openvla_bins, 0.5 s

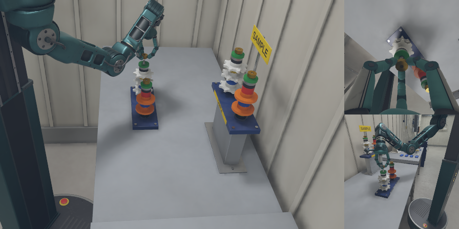R -121 -260 1543, -8 78 62, 46 58 -67, 25, tips 0 -21 153, 18 11 153, -17 10 152. Base. Camera 995, 9 -78 -62

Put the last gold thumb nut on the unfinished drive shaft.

127 135 133 129 127 129 16 128 128 128 127 127 128 128 128 128 128 128 128
